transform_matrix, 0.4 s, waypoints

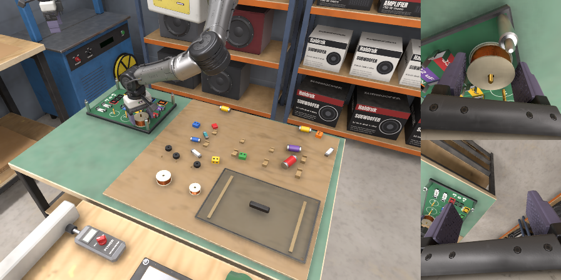R 420 -360 298, 0 1 -100, -57 -82 -1, 94. L 442 125 42, 0 0 -100, 95 -31 0, 66. Base. Camera 1029 918 744, -60 -46 -66, -60 80 0
right matrix: 0.825 -0.565 0.000 0.420 -0.565 -0.825 0.006 -0.360 -0.003 -0.005 -1.000 0.298; gripper: 0.094
left matrix: 0.313 0.950 0.002 0.442 0.950 -0.313 0.003 0.125 0.003 0.001 -1.000 0.042; gripper: 0.066
base: 0.000 0.000 0.000

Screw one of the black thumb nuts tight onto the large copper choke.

right matrix: 0.825 -0.565 0.001 0.420 -0.565 -0.825 0.006 -0.360 -0.003 -0.005 -1.000 0.297
left matrix: 0.242 0.970 0.003 0.447 0.970 -0.242 0.001 0.152 0.002 0.002 -1.000 0.090; gripper: 0.040
